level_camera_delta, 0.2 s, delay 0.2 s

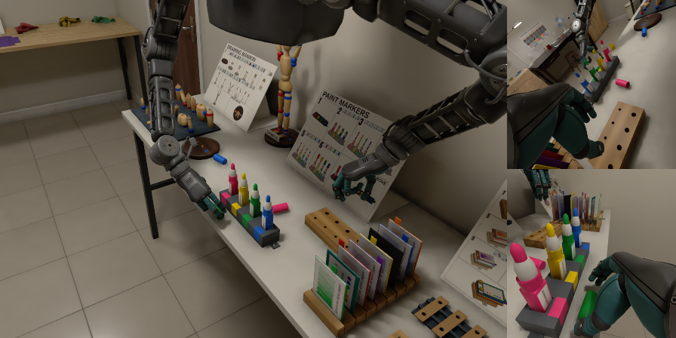R -109 740 945, 45 86 23, 45 0 -89, 72, tips 15 3 125, 23 89 125, 6 90 125, -10 40 66. L 271 623 835, 0 100 0, 100 0 -5, 41, tips 15 -19 124, 23 -75 125, 7 -75 125, -10 -41 66. Base. Camera 1585, 1 54 84, 100 -1 0

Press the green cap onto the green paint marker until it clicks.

R500523500501499500487t500506500i500492500m500492500r500500500 L500500500500500500499t500500500i500499500m500499500r500500499 B500500500
